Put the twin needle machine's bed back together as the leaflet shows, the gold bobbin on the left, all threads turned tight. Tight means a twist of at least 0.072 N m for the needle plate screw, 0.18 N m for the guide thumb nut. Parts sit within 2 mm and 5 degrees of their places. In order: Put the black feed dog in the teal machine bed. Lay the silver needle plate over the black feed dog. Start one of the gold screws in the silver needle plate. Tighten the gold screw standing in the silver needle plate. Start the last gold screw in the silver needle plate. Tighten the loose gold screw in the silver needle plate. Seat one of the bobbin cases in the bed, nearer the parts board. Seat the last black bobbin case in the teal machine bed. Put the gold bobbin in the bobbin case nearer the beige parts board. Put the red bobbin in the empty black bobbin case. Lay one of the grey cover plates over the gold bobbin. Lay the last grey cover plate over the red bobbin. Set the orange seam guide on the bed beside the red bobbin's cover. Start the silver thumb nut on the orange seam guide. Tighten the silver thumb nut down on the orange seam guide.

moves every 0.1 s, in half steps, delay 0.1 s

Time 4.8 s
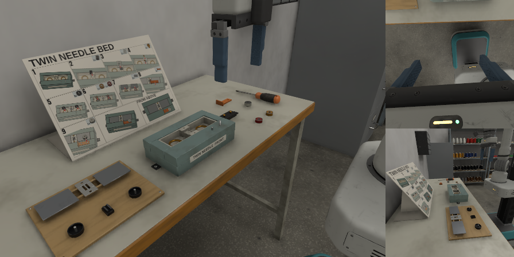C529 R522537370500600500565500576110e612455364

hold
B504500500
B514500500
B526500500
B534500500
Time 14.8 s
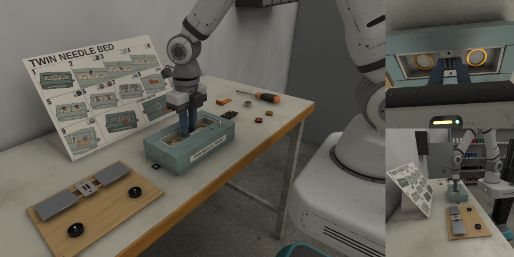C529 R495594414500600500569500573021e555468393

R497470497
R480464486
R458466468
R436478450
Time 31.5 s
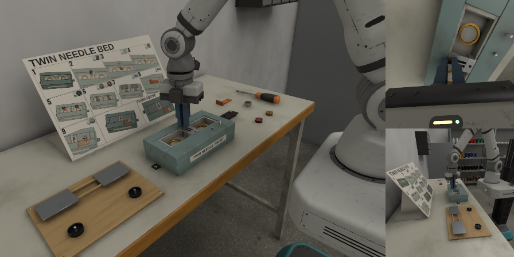C529 R492591418500600500583500445008e555468394

R500500500500620500500
R500500500501622501500
R501500501501614501510
R500500500500570500507
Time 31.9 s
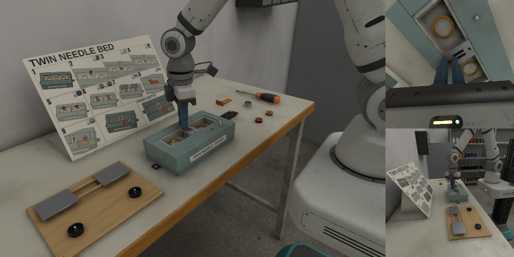C529 R491591418500600500509500400007e555468394

R500500500500526500500
R500500500500504500500
R500500500500492500500
R500500500500450500500
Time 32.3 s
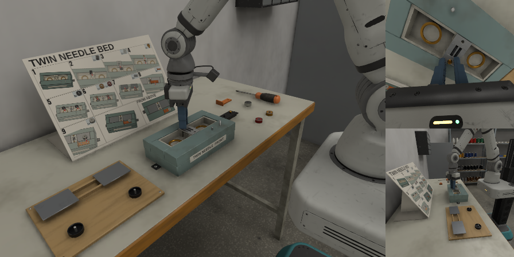C529 R492591418500600500488500401014e555468394

R500500500500404500500
R500498500500384500500
R500498500500380500500
R500500500500380500500
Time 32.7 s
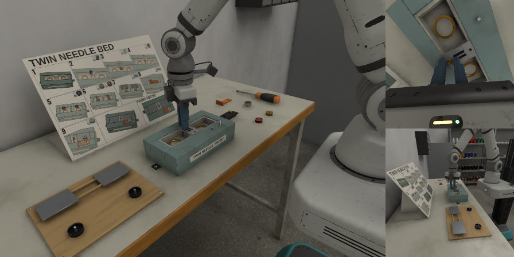C529 R491591418500600500554500416014e555468394

R500500500500380500500
R500500500500380500500
R500500500500380500500
R500500500500380500500
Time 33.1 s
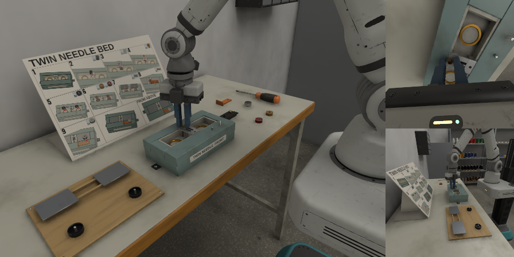C529 R491591418500600500599500489014e555468394

R500500500500378500500
R501500499500378500500
R501500499500380500500
R500498500500380500500
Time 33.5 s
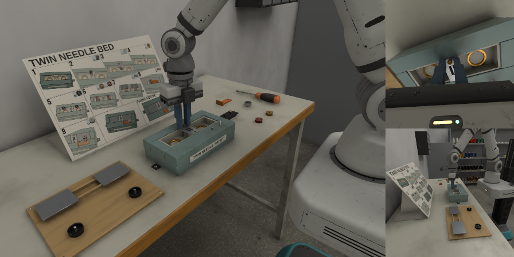C529 R492591418500600500570500571014e555468394

R500498500500380500500
R501500501500380500500
R501500501500380500500
R500500500500380500500
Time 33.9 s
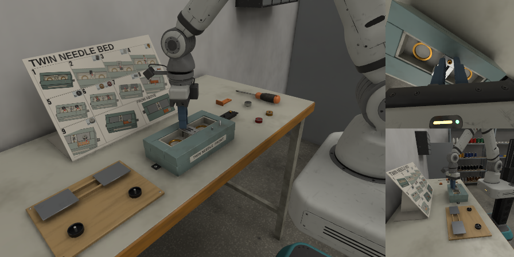C529 R492591418500600500488500599014e555468394

R500500500501380501500
R500500500501380501500
R500500500500380500500
R500500500500380500500
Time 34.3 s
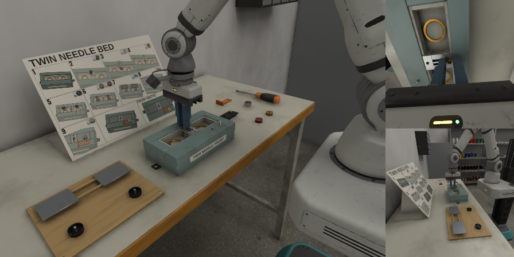C529 R492591418499600500415500553014e555468394

R500500500500380500500
R500498500500378500500
R500498500500378500500
R500500500501380501500
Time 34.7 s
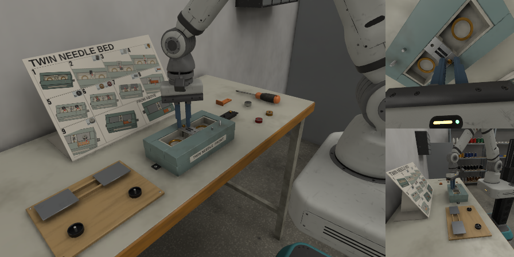C529 R491591418500600500406500467014e555468394

R501500499501388501492
R501500499500430500500
R500500500500474500500
hold
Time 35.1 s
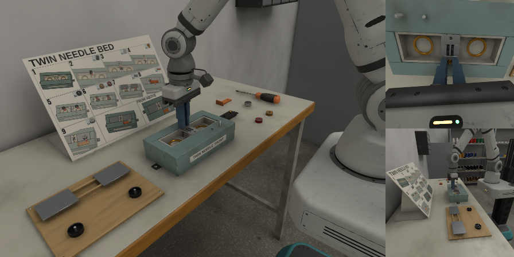C529 R492591418500600500445500417008e555468394

hold
R500500500500502500497
hold
hold
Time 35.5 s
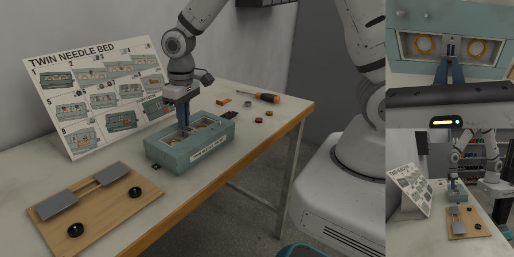C529 R492591418500600500445500417008e555468394

R500500500500550500500
R500500500500598500500
R500500500500618500500
R500500500500620500500
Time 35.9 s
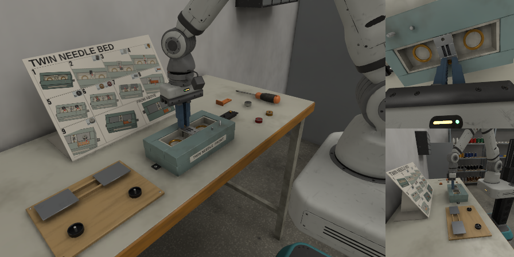C529 R492591418500600500408500460008e555468394

R500500500500622500500
R500500500500622500500
R500500500500620500500
R500500500500620500500
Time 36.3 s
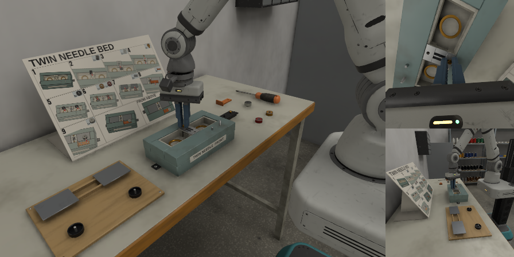C529 R492591418500600500412500547008e555468394

R500500500500620500500
R500500500500620500500
R500500500500620500500
R500500500500622500500
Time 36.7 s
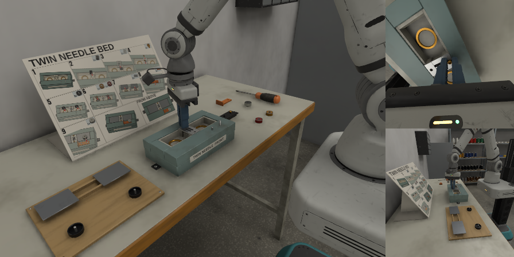C529 R492591418500600500481500598008e555468394

R500500500499622501500
R500500500499620501500
R500500500500620500500
R500500500500620500500
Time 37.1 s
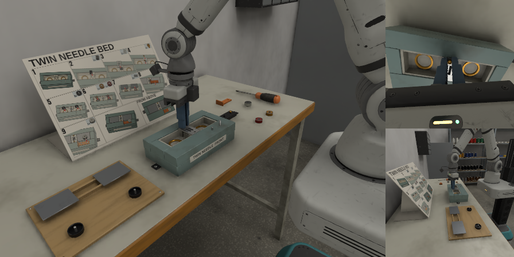C529 R492591418500600500565500576008e555468394

R500500500500620500500
R500500500500622500500
R500500500500622500500
R500500500500620500500
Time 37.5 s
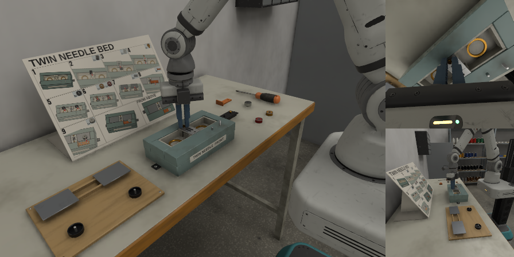C529 R492591418500600500600500496008e555468394

R500500500500620500500
R500500500500620500500
R500500500500620500500
R500500500500620500500
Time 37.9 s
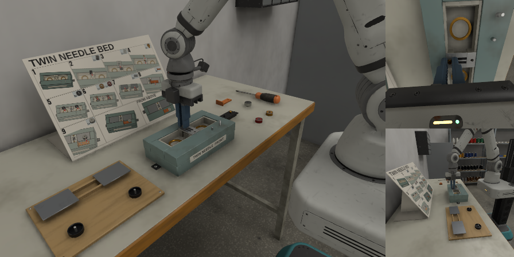C529 R492591418500600500559500420008e554468394

R500500500501622501500
R500500500501614501507
R500500500500570500500
R500500500500526500500
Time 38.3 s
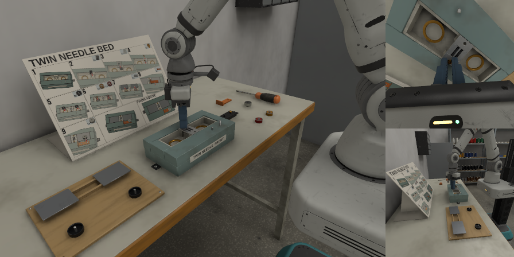C529 R492591418500600500489500401015e555468394

hold
R500500500500492500500
R500500500500448500500
R500498500500404500500
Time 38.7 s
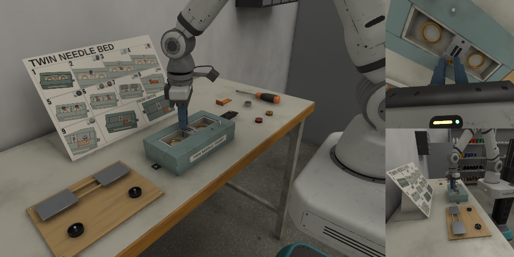C529 R491591418500600500502500400015e554468394

R500498500500384500500
R500500500500380500500
R500500500500380500500
R500500500500380500500
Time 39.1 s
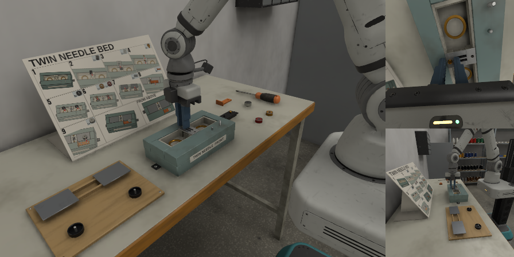C529 R491591418500600500578500438015e555468394

R500500500500380500500
R500500500500380500500
R501500501500378500500
R503498500500378500500
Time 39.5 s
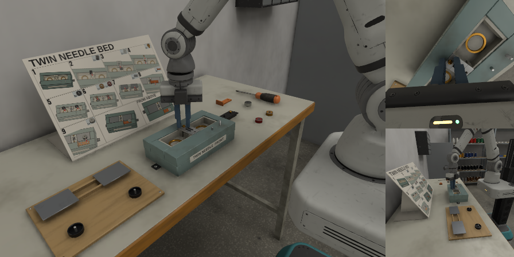C529 R491591418499600500597501522015e555468394

R501498499500380500500
R499500499500380500500
R500500500501380499500
R500500500501380499500
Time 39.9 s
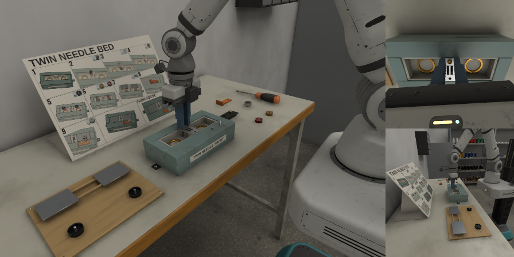C529 R492591418500600500544500590015e555468394

R500500500500380500500
R500500500500378500500
R500500500500378500500
R500498500500380500500
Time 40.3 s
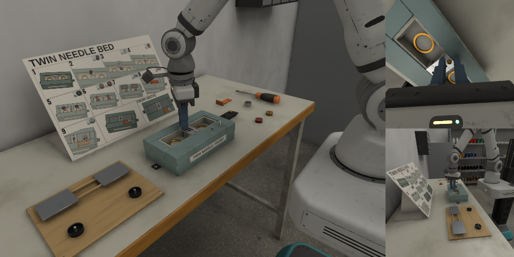C529 R492591418500600500456500590015e555468394

R500500500500380500500
R500500500500380500500
R500500500500380500500
R500500500500380500500
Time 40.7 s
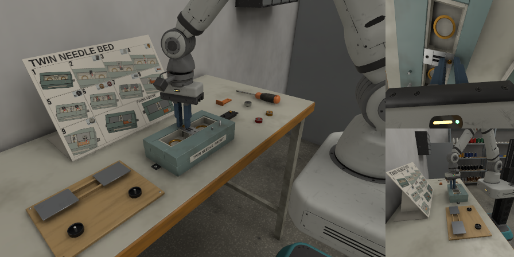C529 R491591418500600500403500523015e555468394

R500500500500378500500
R500498500501378501500
R500498500501380501500
R501500499500388500492
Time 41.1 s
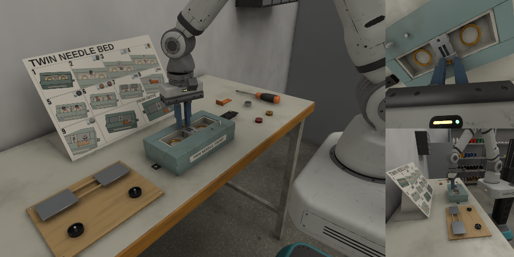C529 R491591418499600500422500438015e555468394

R500500500500430500500
R500500500500474500500
hold
hold
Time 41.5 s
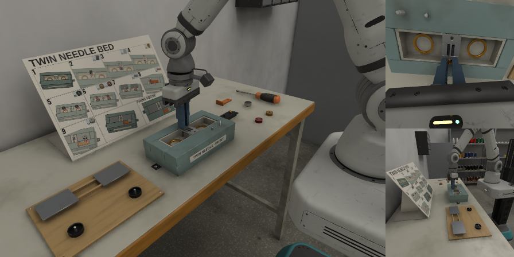C529 R491591418500600500445500416008e555468394

hold
R500500500500550500497
R500500500500600500500
R500500500500620500500
R500500500500620500500
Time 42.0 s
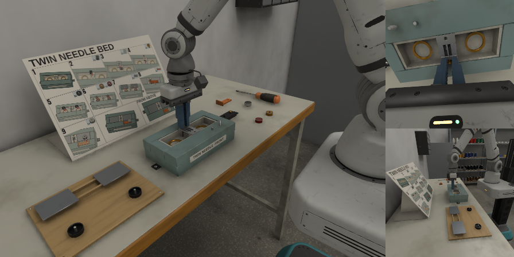C529 R491591418500600500413500450008e555468394

R500500500500620500500
R500500500500620500500
R500500500500620500500
R500500500500622500500
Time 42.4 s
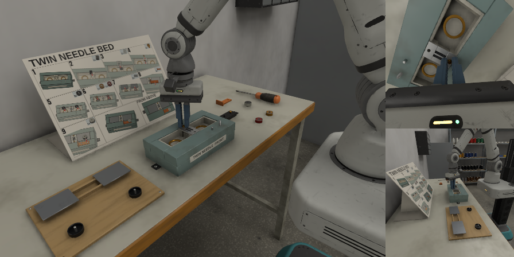C529 R492591418500600500407500537008e555468394

R500500500500622500500
R500500500500620500500
R500500500500620500500
R500500500500620500500
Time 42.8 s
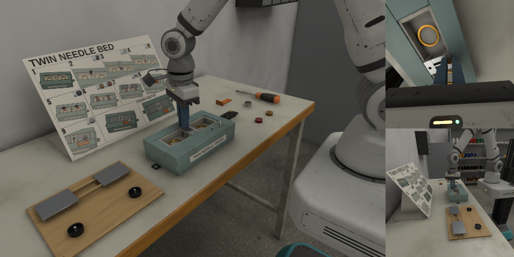C529 R492591418500600500471500596008e555468394

R500500500500620500500
R499500501500622500500
R499500501500622500500
R499500501501620501500
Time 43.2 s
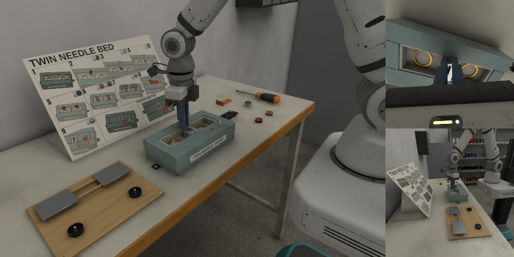C529 R492591418500600500557500582008e554468394

R499500501501620501500
R499500501500620500500
R500500503500620500500
R500500503501620501500
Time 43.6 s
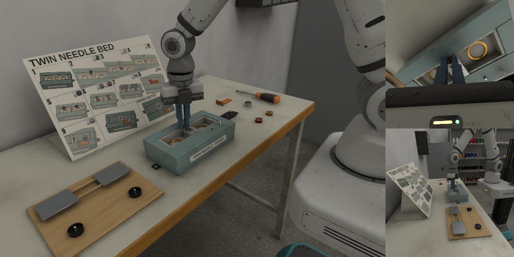C529 R492591418500600500600500508008e554468394

R501500501501622501500
R501500501500622500500
R501500501500620500500
R501500501500620500500
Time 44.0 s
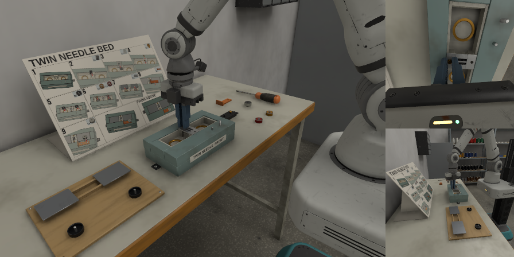C529 R491591418500600500568500427008e554468394

R501500501500620500500
R501500501500612500507
R501500501500572500500
hold
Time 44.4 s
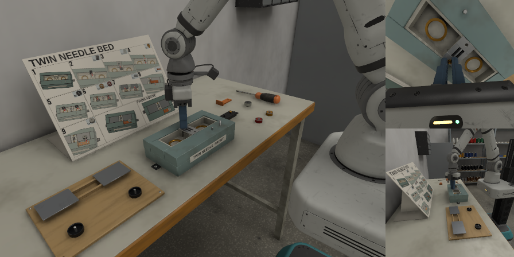C529 R492591418500600500492500400012e555468394

hold
R499500499501492499500
R500498500501450499500
R500498500500404500500
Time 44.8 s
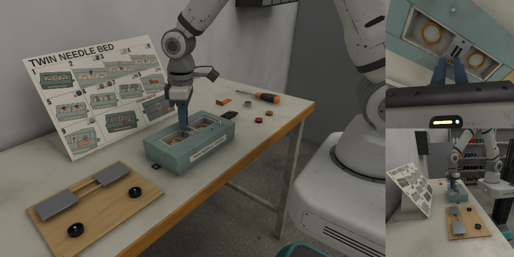C529 R491591418500600500493500400015e554468394

R500498500500384500500
R500500500500380500500
R500500500500380500500
R501500499500380500500
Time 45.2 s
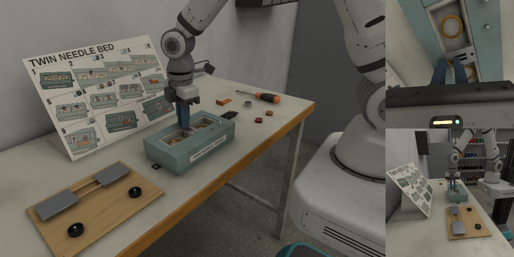C529 R491591418500600500571500429015e554468394

R501500499500380500500
R500500500500380500500
R500500500500380500500
R500500500500378500500
